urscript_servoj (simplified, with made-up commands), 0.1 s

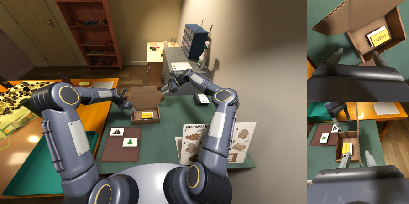R joints 23 61 37 51 -2 74 -92, 644 -147 232, 4 76 -65, 100 -3 2, 45. L joints -4 46 -2 88 -3 35 -31, 575 127 134, 19 -29 -94, -57 -81 14, 92. Torso joints 519. Base. Head -6 48. Camera 52 -10 781, 66 -7 -74, -10 -99 0
right: servoj([0.4026, 1.0570, 0.6373, 0.8849, -0.0287, 1.2863, -1.6017])
right: rq_move(150)
left: servoj([-0.0633, 0.8036, -0.0403, 1.5278, -0.0468, 0.6172, -0.5459])
left: rq_move(41)
set_torso([0.519])
set_base([0.000, 0.000, 0.0000])
set_head([-0.1044, 0.8366])

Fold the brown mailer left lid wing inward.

right: servoj([0.3790, 1.0924, 0.6295, 0.9226, -0.0353, 1.2090, -1.5987])
left: servoj([0.2196, 0.7612, 0.1560, 1.5297, -0.0128, 0.6195, -0.9069])
left: rq_move(52)
set_base([0.000, 0.000, 0.0001])
set_head([-0.1015, 0.8366])
